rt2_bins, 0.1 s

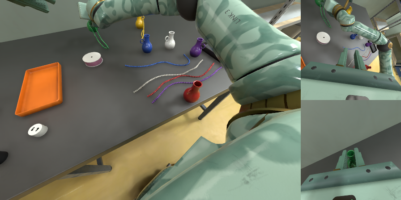R 904 -202 100, 97 -6 -25, -14 -94 -31, 22. L 587 -50 221, 23 -78 -58, -70 -55 46, 22. Camera 270 -44 270, 43 -35 -83, -63 -78 0

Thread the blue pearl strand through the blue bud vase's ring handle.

0 137 129 124 114 133 127 254 128 128 128 128 128 128 205
